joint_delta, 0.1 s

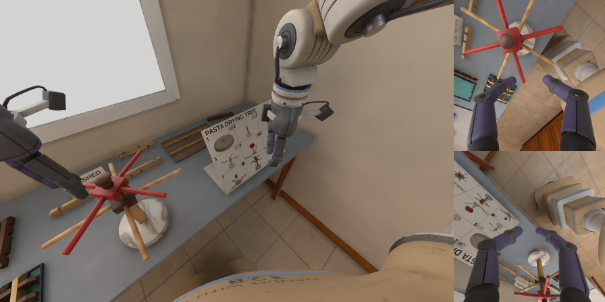R joints 148 26 -120 122 -61 42 26, 310 -205 336, 0 0 -100, -92 39 0, 22, tips 0 -20 146, 0 19 147. L joints 152 24 -117 115 -68 50 -128, 309 201 385, 0 1 -100, -57 -82 0, 46, tips 0 32 146, 0 -31 146. Torso joints 522. Base. Camera 97 -24 613, 67 -21 -71, -29 -96 0

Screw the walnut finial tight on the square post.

done
